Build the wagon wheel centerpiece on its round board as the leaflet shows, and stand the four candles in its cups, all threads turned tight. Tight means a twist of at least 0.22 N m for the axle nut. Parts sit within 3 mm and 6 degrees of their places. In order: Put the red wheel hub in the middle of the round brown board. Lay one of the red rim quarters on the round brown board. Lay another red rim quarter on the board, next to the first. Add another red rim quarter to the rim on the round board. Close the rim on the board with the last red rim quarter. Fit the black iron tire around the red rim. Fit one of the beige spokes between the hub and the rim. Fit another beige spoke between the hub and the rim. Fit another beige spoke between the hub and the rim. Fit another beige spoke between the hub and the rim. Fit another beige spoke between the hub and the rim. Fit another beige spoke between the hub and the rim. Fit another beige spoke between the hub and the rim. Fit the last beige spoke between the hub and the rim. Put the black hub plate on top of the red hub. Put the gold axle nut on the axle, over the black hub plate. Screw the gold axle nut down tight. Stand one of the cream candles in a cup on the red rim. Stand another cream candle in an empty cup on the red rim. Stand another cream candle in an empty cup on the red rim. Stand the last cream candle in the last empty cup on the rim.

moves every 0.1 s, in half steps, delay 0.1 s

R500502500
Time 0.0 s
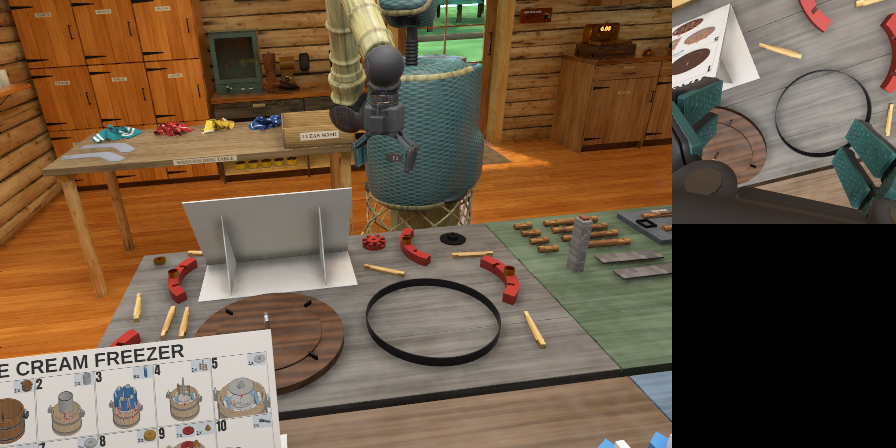C525 R525591514500600500588500453112e503478618

R500498500
R500490500e500486503
R501478502e500472500
R503466500e500462500
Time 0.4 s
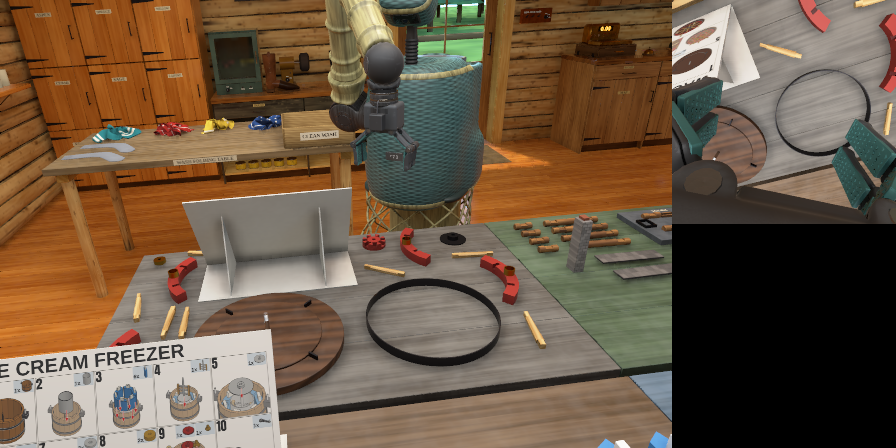C525 R525589514500600500588500453112e503477619

R502458499e500458503
R500448500e500456507
R500452500e500456507
R501460502e500458503
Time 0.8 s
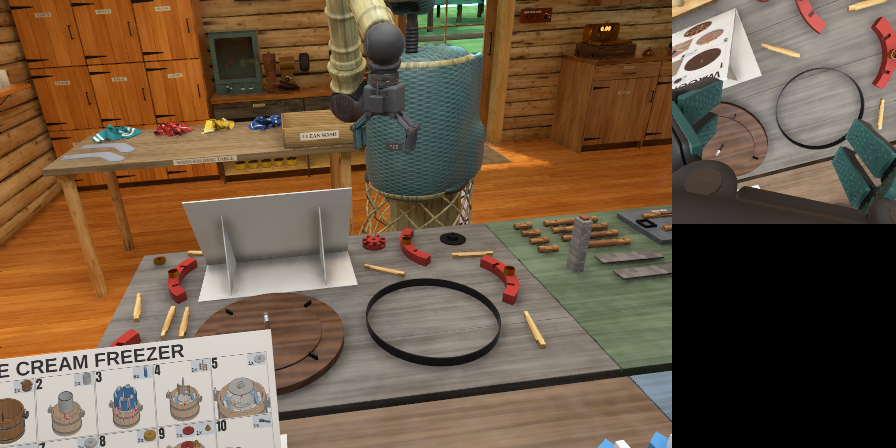C525 R525578514500600499588500453112e503468619

R500464500e500460500
R500462500e501458502
R500462500e501458502
R501460502e500458503
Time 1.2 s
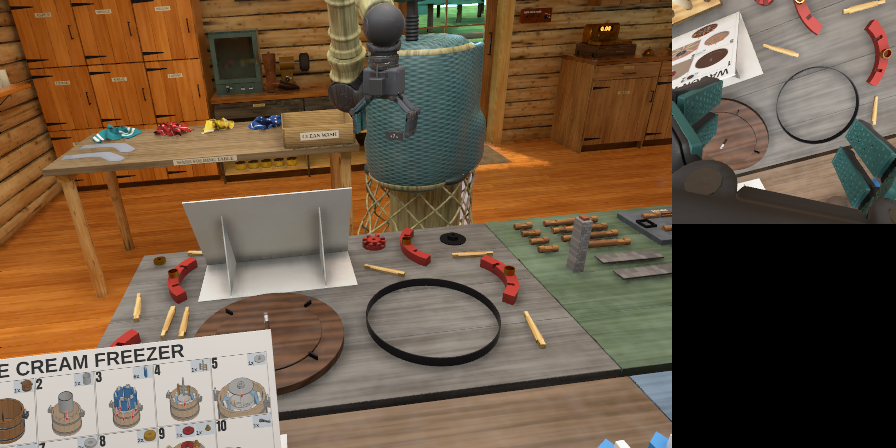C525 R525570514500600500588500453112e503459619

R500464500e498460501
R500466500e500460500
R500464500e501460502
R500462500e500460503
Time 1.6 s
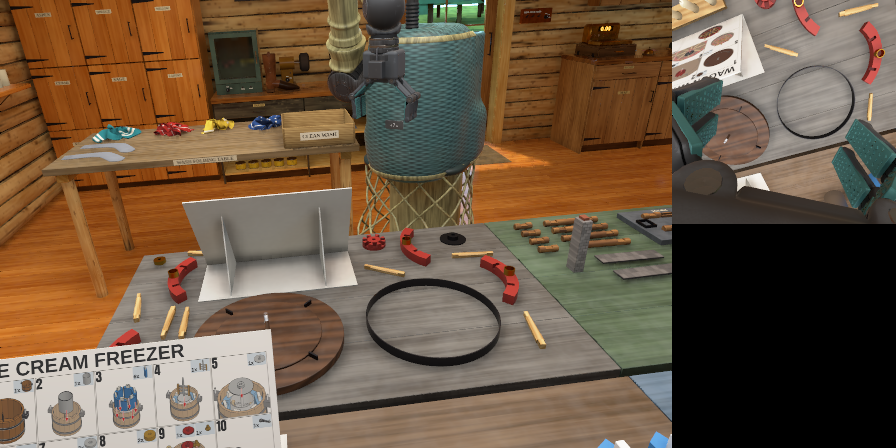C525 R525562514500600500588500453112e503450619

R500464500e498460501
R500464500e500458500
R500464500e500458500
R503470500e499460498
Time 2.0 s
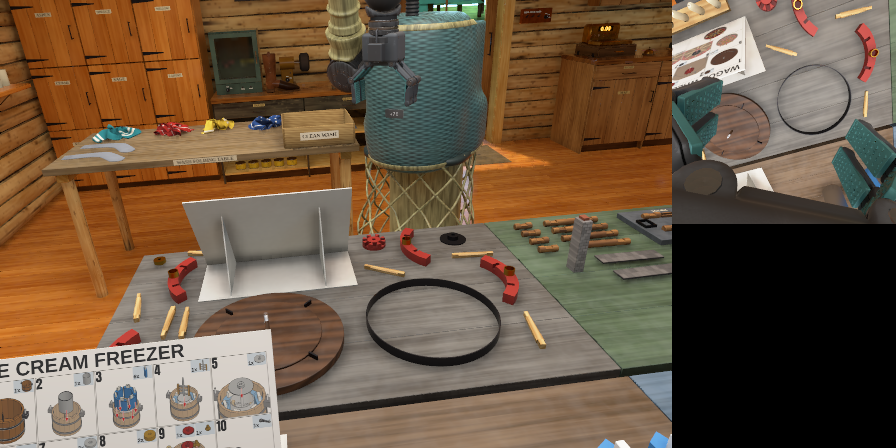C525 R525552514500600500588500453112e503441619

R503482500e500470497
R500494500
hold
hold
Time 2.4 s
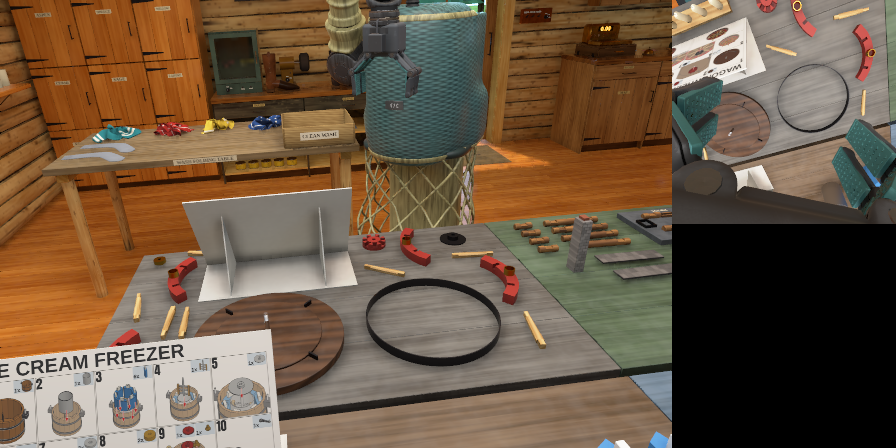C525 R525549514500600500588500453112e503435618

R500498500
hold
hold
B500500495
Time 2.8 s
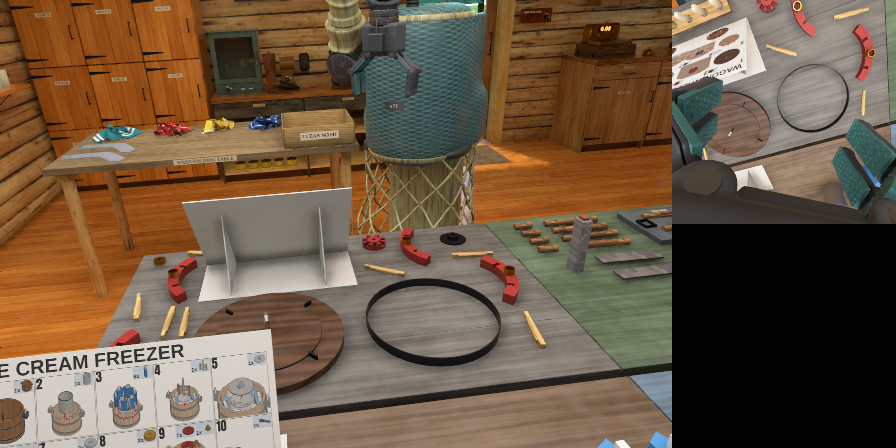C525 R525548514500600500588500453112e503435618

B500500487
B500500479
B500500470
R498502501 B500500461
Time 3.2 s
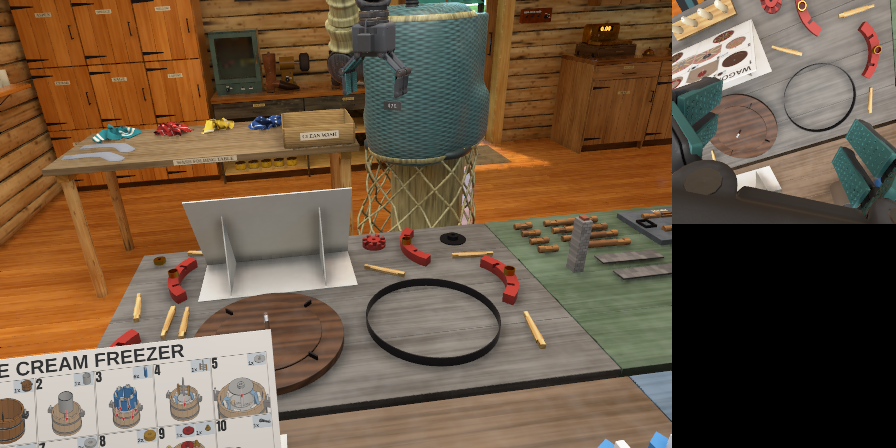C525 R518548516500600500586500449112e501435621

R497502502 B500500454
B500500446
B500500440
B500500435
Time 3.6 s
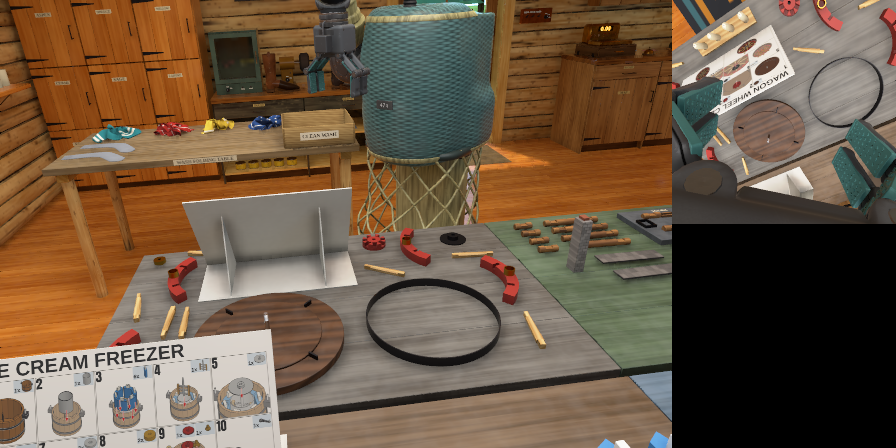C525 R499548524500600500579500438112e495435630

B500500429
B500500425
R498500501 B500500422
B500500420
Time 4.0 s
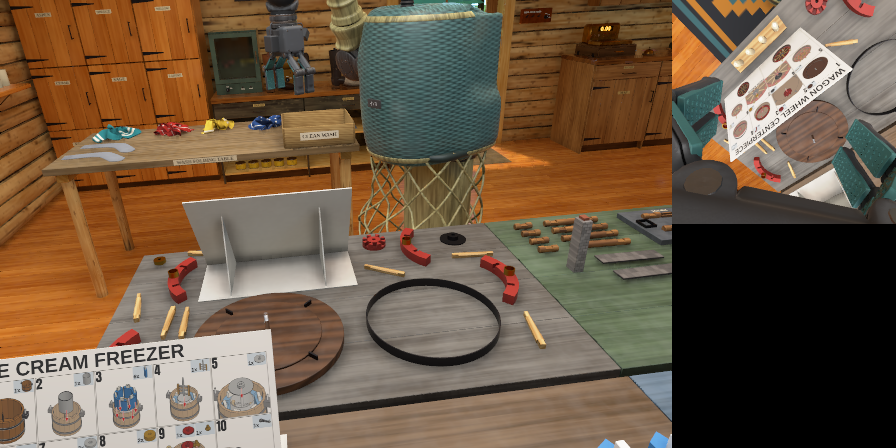C525 R470548542500600500564500423112e489435646

B500500419
B500500420
B500500421
B500500422
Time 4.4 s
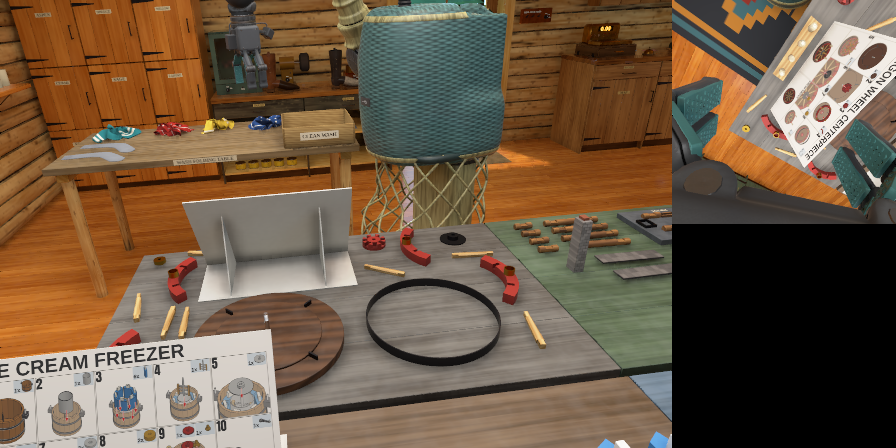C525 R438548573500600500540500409112e485435666

B500500425
B500500429
R502502499 B500500434
B500500440
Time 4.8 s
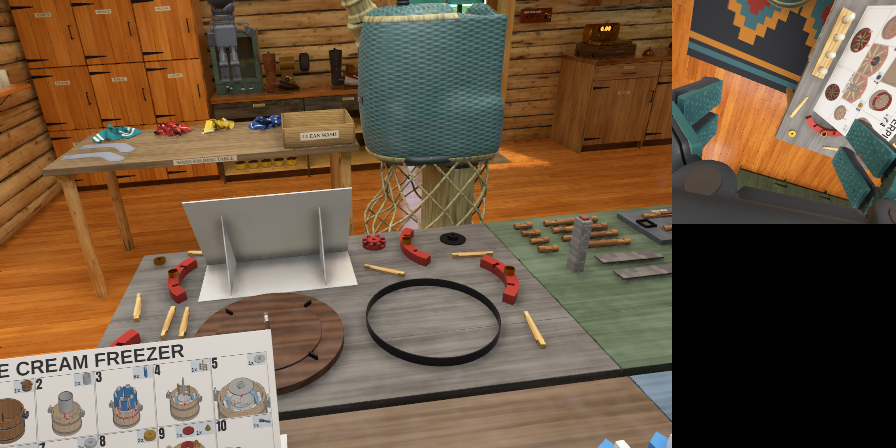C525 R420548605500600500519500402112e487435685

B500500446
B500500452
R502502499 B500500460
B500500469
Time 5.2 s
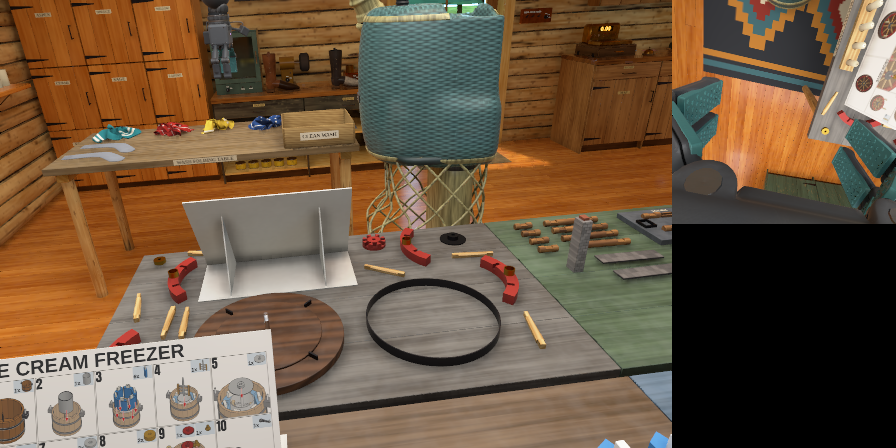C525 R412548628500600500503500400112e491435698

R500502497 B500500478
R499502496 B500500486
R501502494 B501500494
B506500499
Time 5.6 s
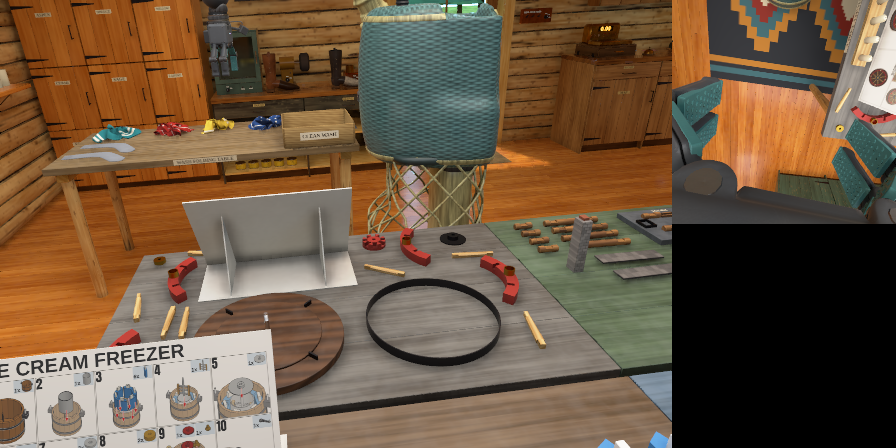C525 R410548637500600500497500400112e493435704

B515500501
B526500501
B536500500
B544500500
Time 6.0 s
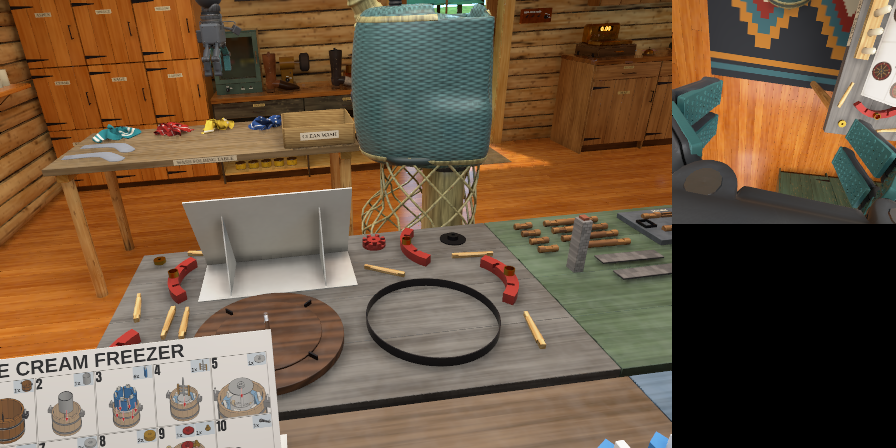C525 R405548637499600500497500400112e487435703

B551500500
B557500500
B561500500
B564500500
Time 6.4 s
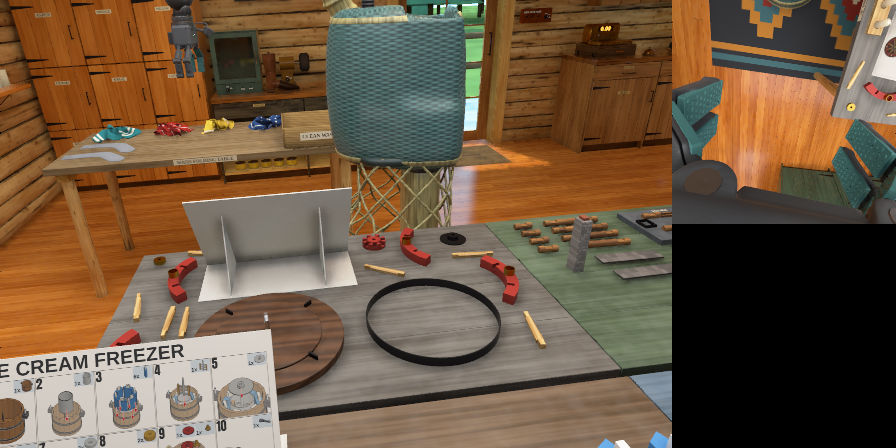C525 R383548638499600500497500400112e465435704

B563500500
B562500500
B558500500
B552500500
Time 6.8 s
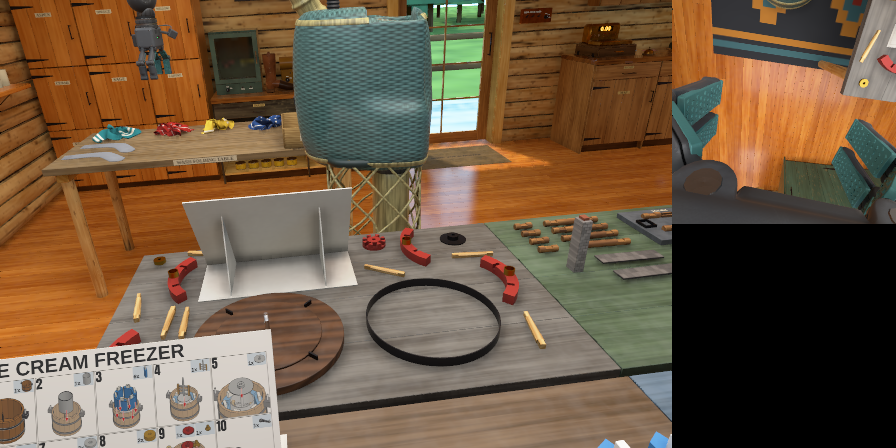C525 R351548639500600500497500400112e438435705

B546500500
B537500499
B528500499
B518500500
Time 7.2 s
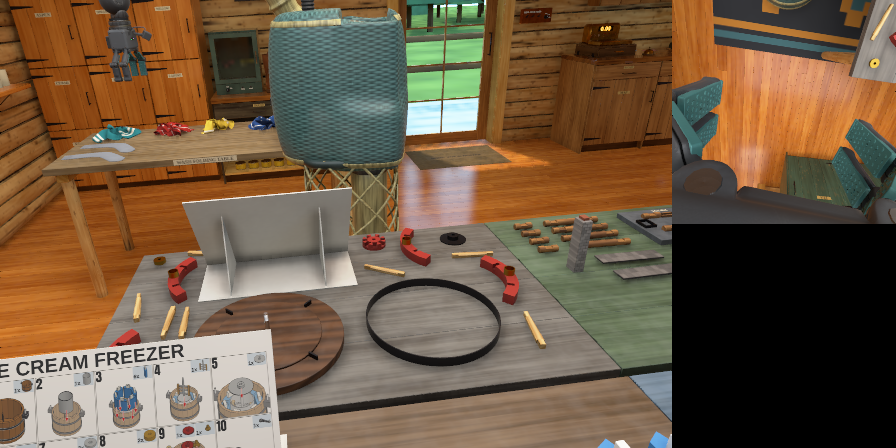C525 R332549640500600500497500400112e418435706

B507500501
B502500503
B500500509
B499500515
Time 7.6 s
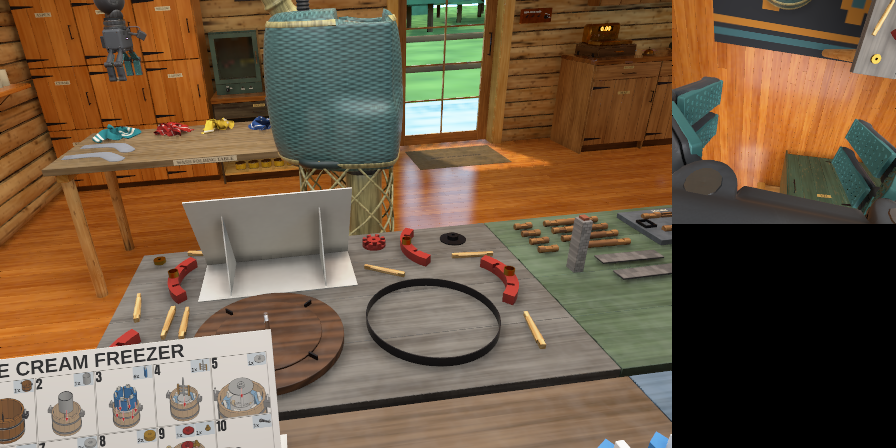C525 R330548639499600500498500400112e413435706

B499500521
B500500528
B500500534
R500502497 B499500539
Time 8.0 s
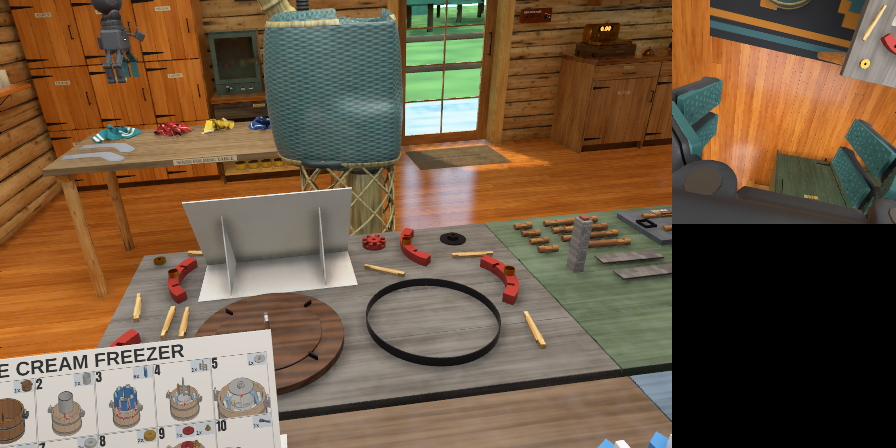C525 R332548628500600500505500400112e411435701

B499500545
B500500550
R502502499 B500500556
B500500560
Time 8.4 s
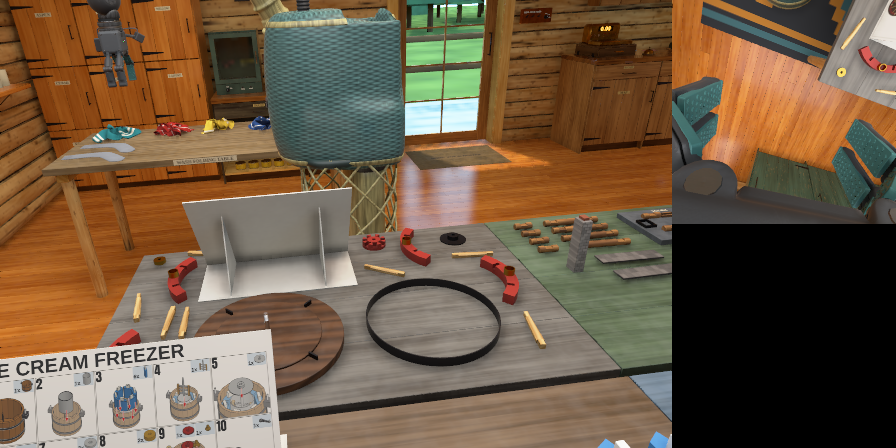C525 R340548606500600500519500402112e407435691

B500500564
B500500568
R502502499 B500500571
B500500574
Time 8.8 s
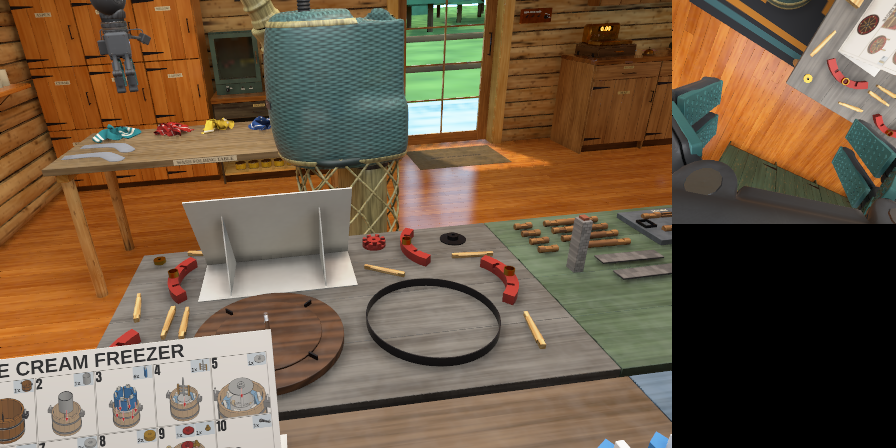C525 R356548578500600500538500408112e405435675

R502502499 B500500577
B500500580
B500500583
R502502499 B500500582
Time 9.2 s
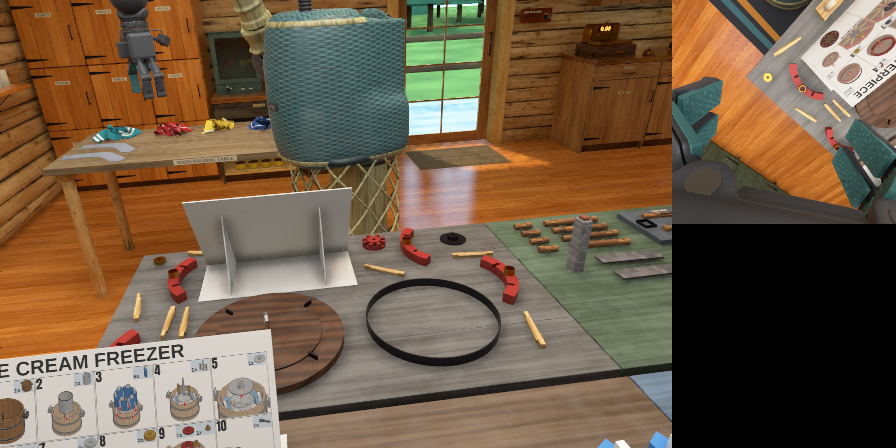C525 R382548550500600500559500419112e407435656

B500500584
B500500585
B500500585
B500500583
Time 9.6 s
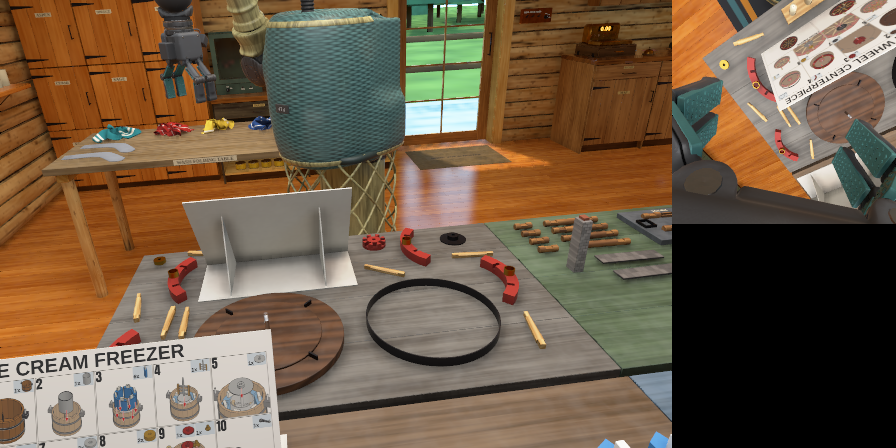C525 R417548527500600500578500437112e413435636

B500500583
B500500581
B500500579
B500500576
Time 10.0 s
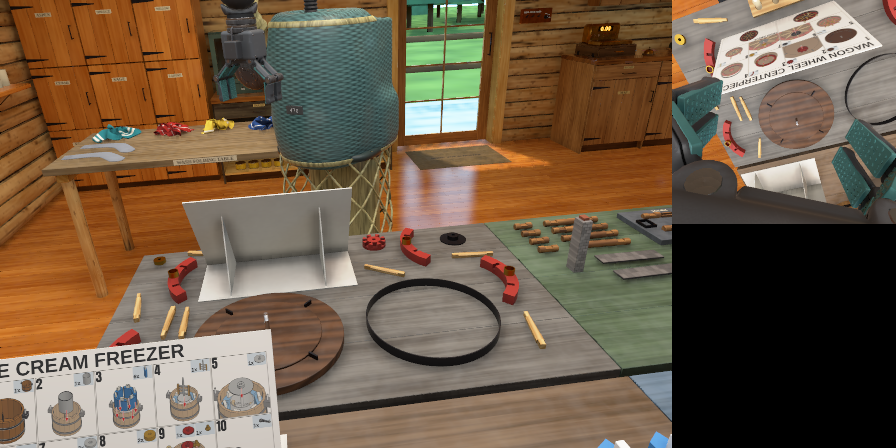C525 R450548516500600500590500456112e424435619

B500500573
B500500570
B500500566
B500500562
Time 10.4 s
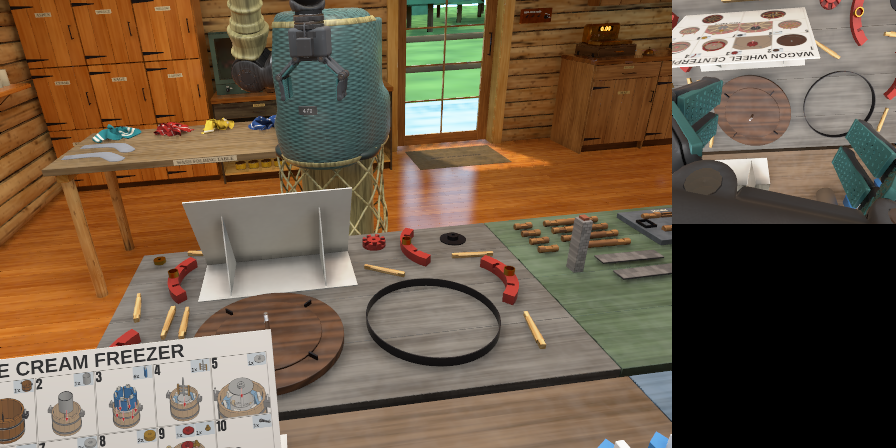C525 R490548512500600500598500480112e438435606

B500500558
R498502501 B500500552
B500500547
B500500542
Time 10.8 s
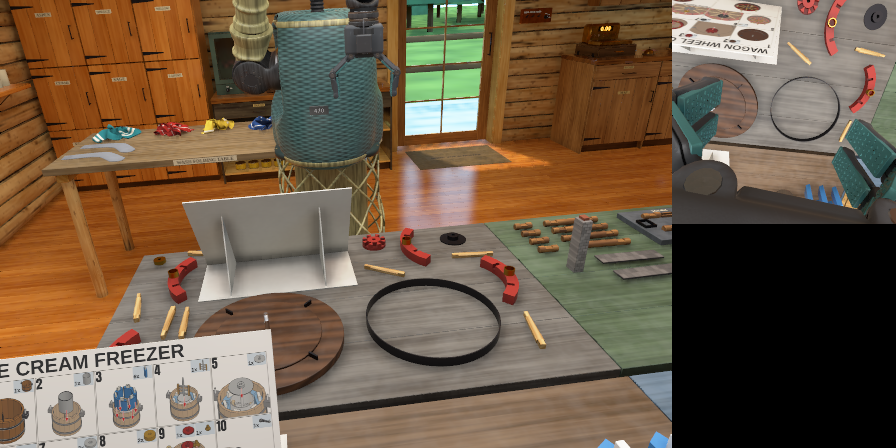C525 R517548515500600500600500497112e450435599

B500500537
R499502498 B500500530
B500500524
B500500518
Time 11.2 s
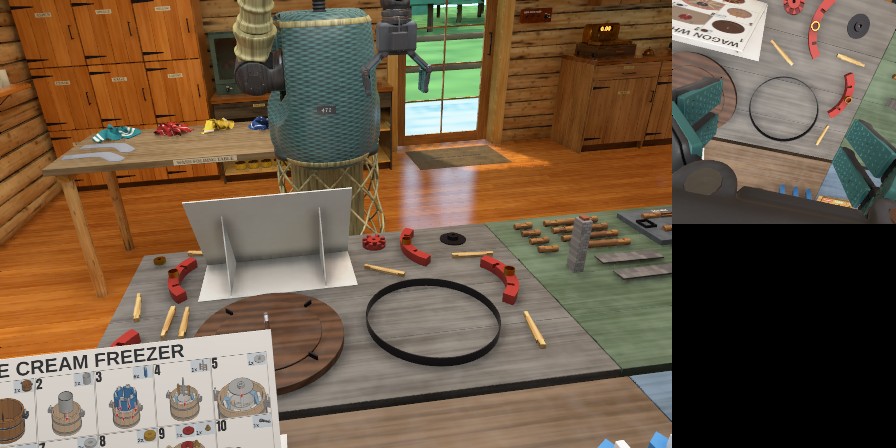C525 R532548518500600499600500507112e458435595

R496500501 B500500512
B500500506
hold
hold
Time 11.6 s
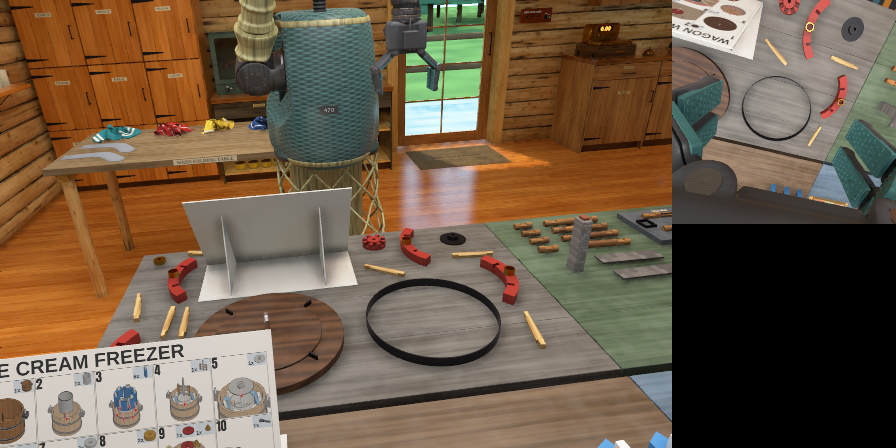C525 R538548520500600499599500511112e461435594

hold
Re483502487
Re461508466
Re450512455
Re448516451
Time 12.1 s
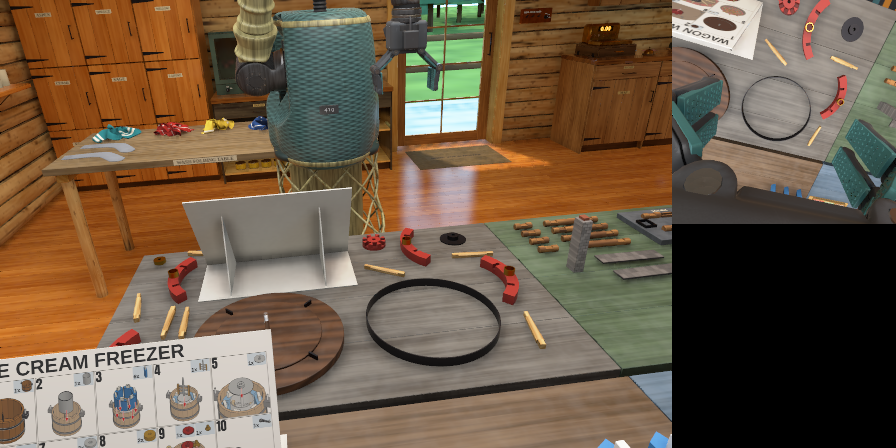C525 R538548520500600499599500511112e457436590

Re448520449
R502502503e448524449
R501502502500500500474e451526449
R497518507500498500500e466520463
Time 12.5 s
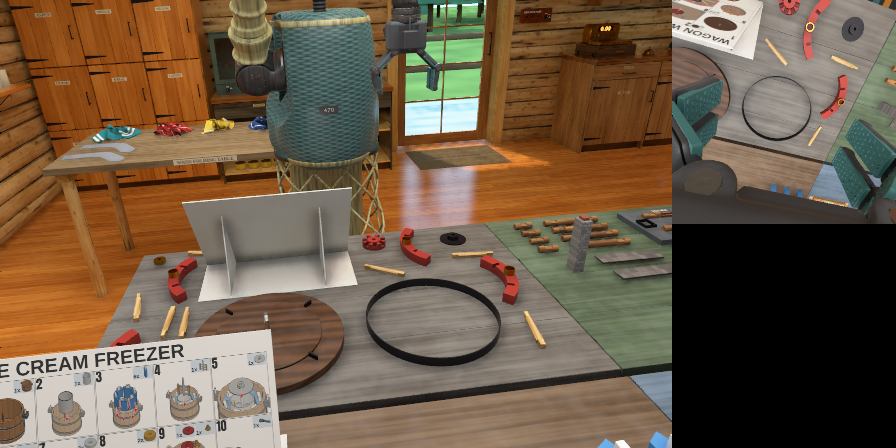C525 R538548520500600499599500510112e446441579

R495538516502496499500
R492566530502486499500
R490590541500470500500
R486610549500454500500e496528464
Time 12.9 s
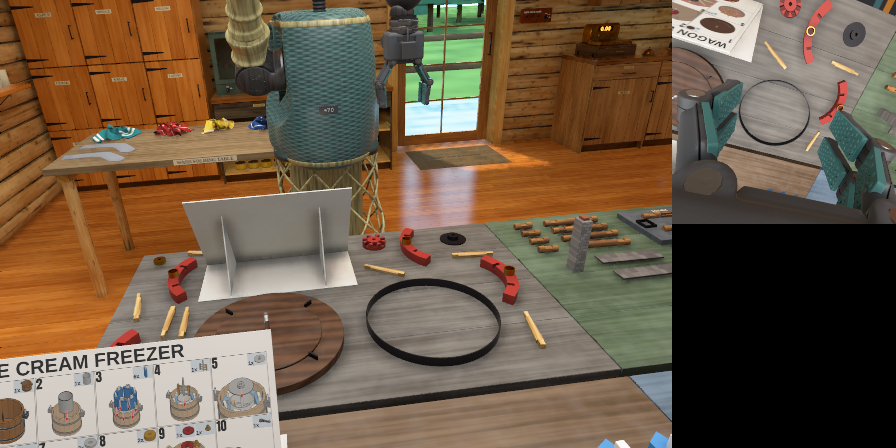C525 R537554523500600500599500513086e442444573

R483618552500442500500e492536451
R480620551500438500500e498540450
R483620554502436499500e506544451
R484620556502436499500e515546452
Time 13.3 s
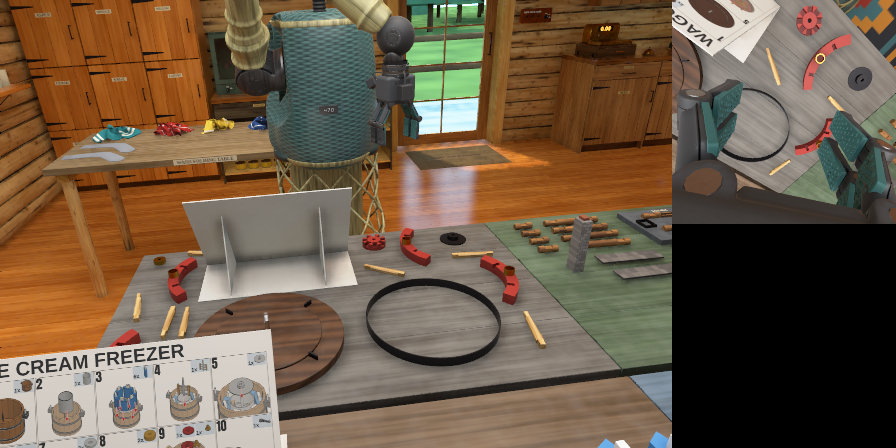C525 R534578533500600500587500548086e442452563

R484620556500436500500e525548452
R484620553500436500500e534550455
R483620554500436500500e542552460
R481620553499436498500e550552464
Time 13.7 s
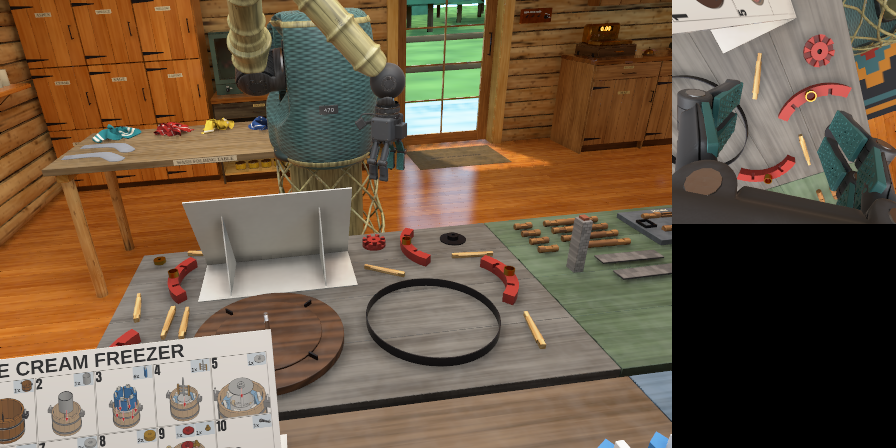C525 R530604545500600500554500584086e448463553

R481618553499438498500e562554470
R483620554500438500500
R484618553500438500500
R486614552500448500500e582564483
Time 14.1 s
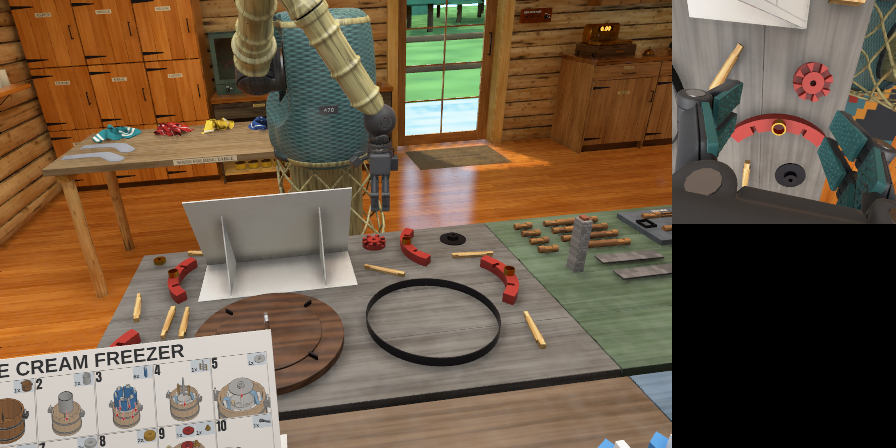C525 R526634558500600500502500600086e463476545

R486602545500466500500e547580466
R487582537502482499500e515580459
R490558524499492498500e491568460
R496532515499498498500e482546471
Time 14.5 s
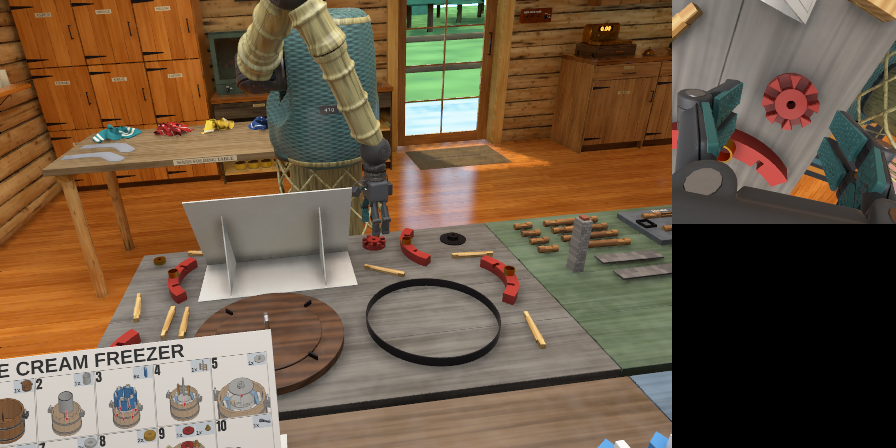C525 R523656568500600501473499596086e475493539

R499512506e489516488
Re494498499
hold
hold
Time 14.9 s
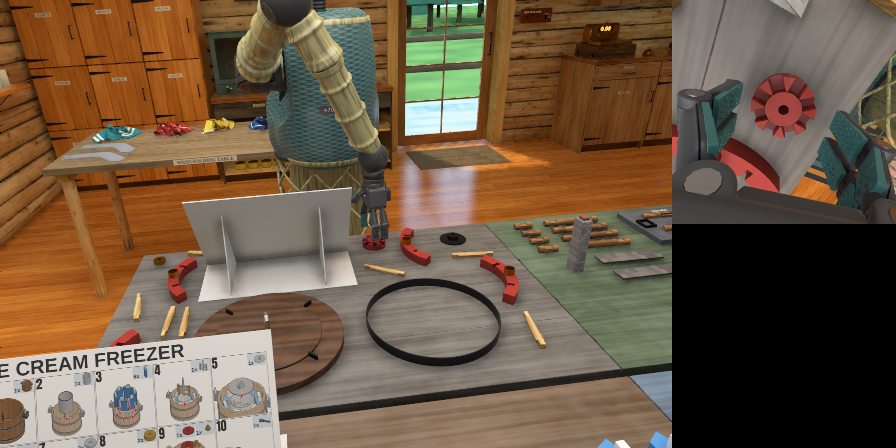C525 R523660570500600500472500596086e473499535

hold
hold
R500504500
hold
hold
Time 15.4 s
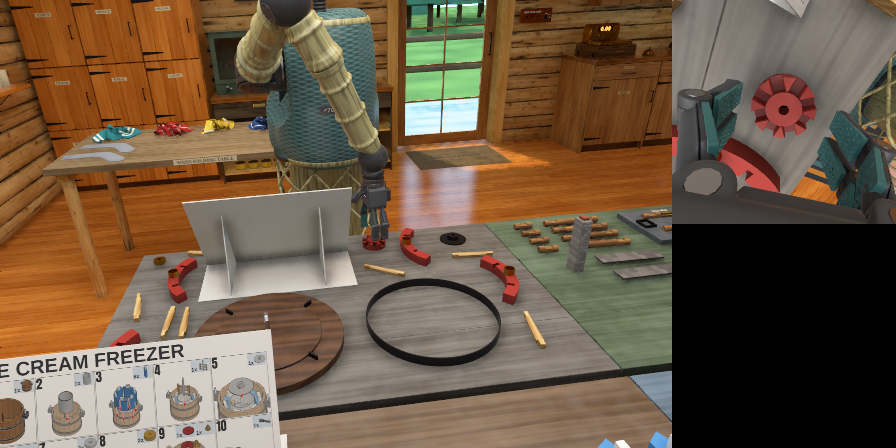C525 R522660569500600500472500596086e473499535

hold
R501502502
R501508502
R500512500
R500514500
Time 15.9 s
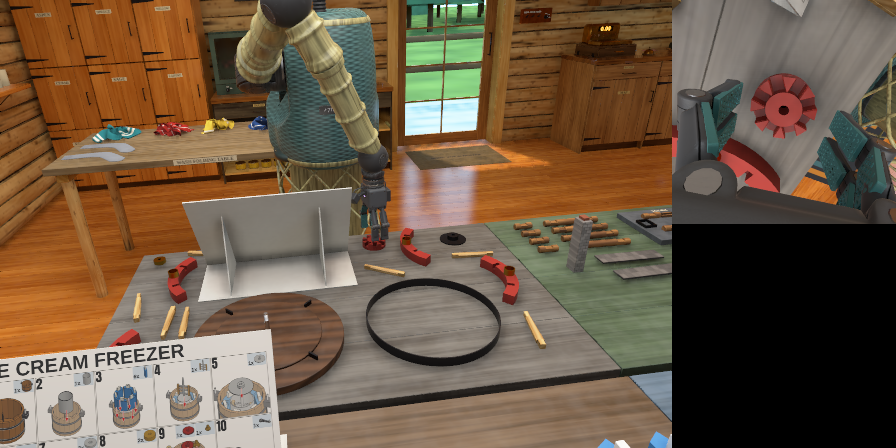C525 R523661570500600500472500596086e473500535

R500512500
R500512500
R500514500
R500514500
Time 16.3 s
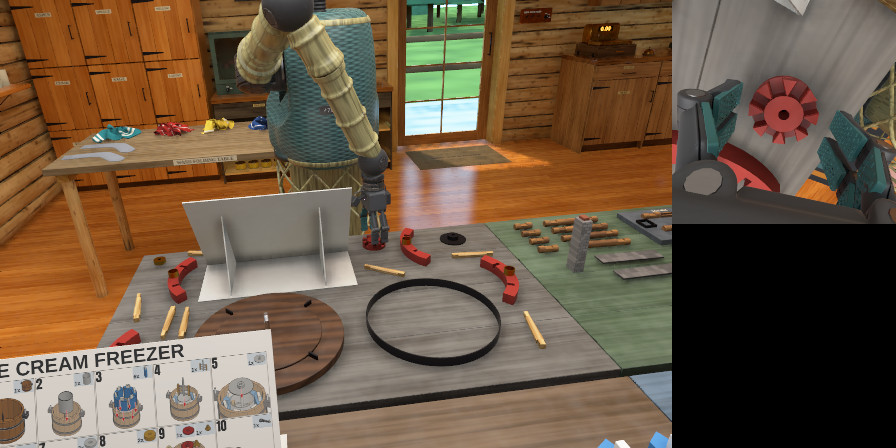C525 R522663569500600500472500596086e474502534

R500514500
R501514502
R501514502
R500512500
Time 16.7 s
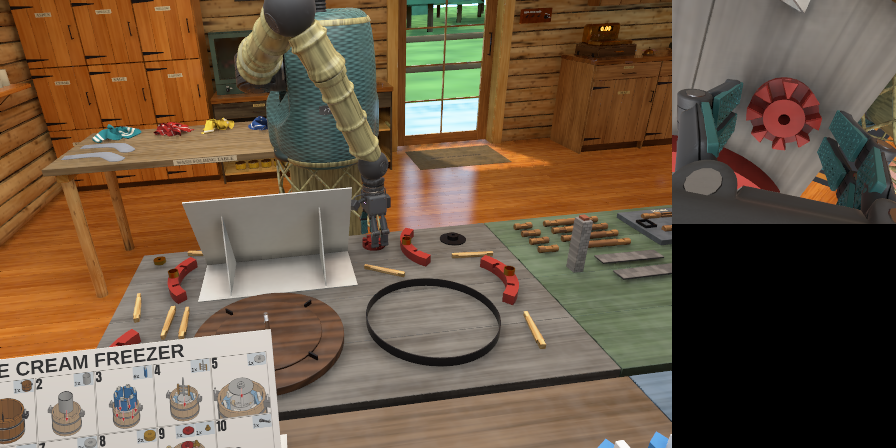C525 R523666569500600500472500596086e475505533

R498512501
R498514501
R500514500
hold
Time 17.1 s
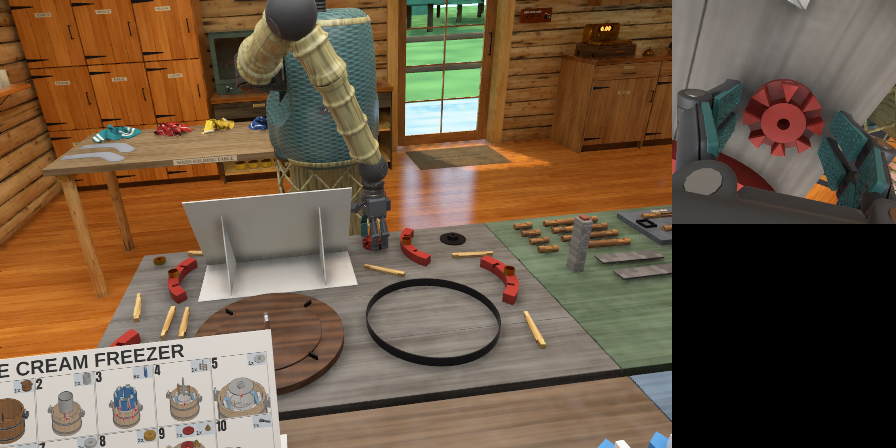C525 R522669569500600500472500596086e476507533

hold
hold
R500500500500500500479
hold
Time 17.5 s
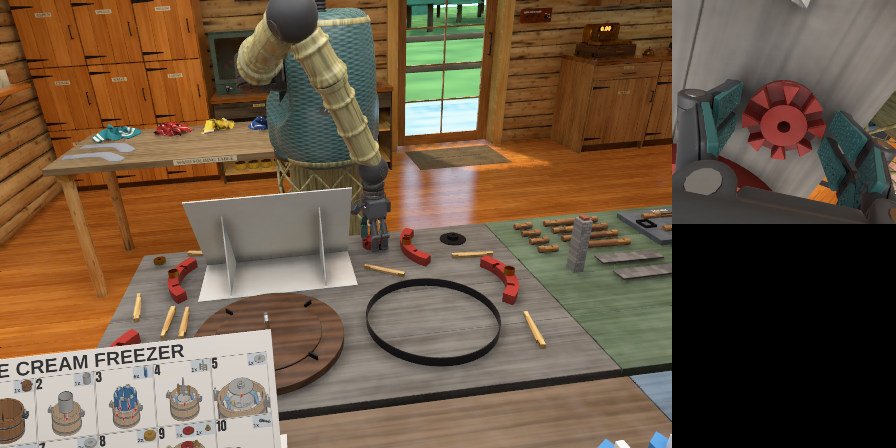C525 R522669569500600500472500596086e476508533

R500500500
R500500500
hold
R500496500500500500494
R500478500
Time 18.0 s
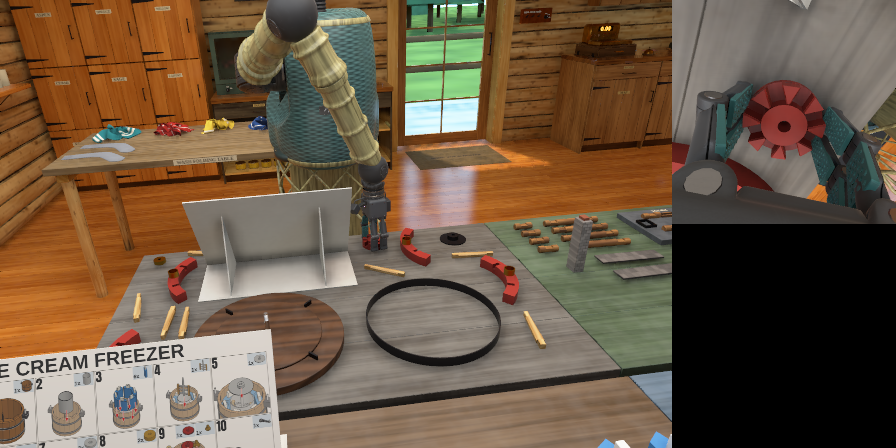C525 R522669569500600500472500596070e476507533

R502456499e482452513
R506428488500504500500e467430519
R513408473500508500500e452418522
R525404450501512502500e437426516
